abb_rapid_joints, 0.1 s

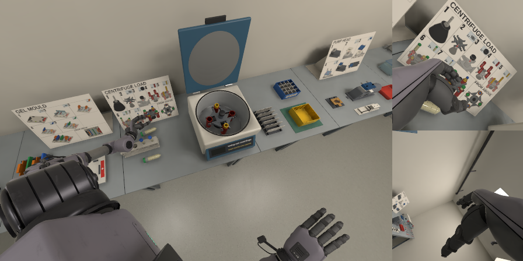R joints -34 17 140 92 20 -115, 414 -301 393, 87 -42 -24, 41 38 83, 96, tips 15 -12 123, 26 105 124, 5 106 125, -16 106 122, -40 102 103. L joints -36 43 70 -97 -29 -107, 319 588 145, 95 -9 -29, -2 -97 24, 47, tips 15 -16 124, 23 -78 126, 5 -78 125, -11 -40 66, -27 -38 59. Torso joints 618. Base. Camera 205 42 930, 32 29 -90, 68 -73 0
T_ROB_R: MoveAbsJ [-34.4,17.3,140.4,91.6,20.0,-114.5], vmax, fine, tool0;
T_ROB_R: g_MoveTo 96.0;
T_ROB_R: Set_thumb [15.0,-12.1,123.1];
T_ROB_R: Set_index [25.9,105.4,124.4];
T_ROB_R: Set_middle [5.0,106.4,125.3];
T_ROB_R: Set_ring [-16.1,106.2,121.7];
T_ROB_R: Set_little [-39.7,102.0,103.2];
T_ROB_L: MoveAbsJ [-35.8,42.8,70.4,-97.1,-28.5,-107.4], vmax, fine, tool0;
T_ROB_L: g_MoveTo 47.1;
T_ROB_L: Set_thumb [14.8,-15.9,124.2];
T_ROB_L: Set_index [23.3,-78.0,125.7];
T_ROB_L: Set_middle [5.0,-78.0,125.4];
T_ROB_L: Set_ring [-11.3,-40.1,65.8];
T_ROB_L: Set_little [-27.1,-37.8,59.1];
Set_torso [618.3];
Set_base [0.0,0.0,0.0];

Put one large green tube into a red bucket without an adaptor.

T_ROB_R: Set_ring [-16.1,106.2,121.8];
T_ROB_L: MoveAbsJ [-39.1,45.4,69.5,-100.5,-26.6,-109.0], vmax, fine, tool0;
T_ROB_L: g_MoveTo 47.0;
T_ROB_L: Set_thumb [14.9,-16.6,124.2];
T_ROB_L: Set_index [23.7,-78.0,125.7];
T_ROB_L: Set_middle [5.0,-77.2,125.4];
T_ROB_L: Set_ring [-11.5,-40.4,65.7];
T_ROB_L: Set_little [-27.5,-38.2,58.3];
Set_base [0.1,-0.1,0.0];
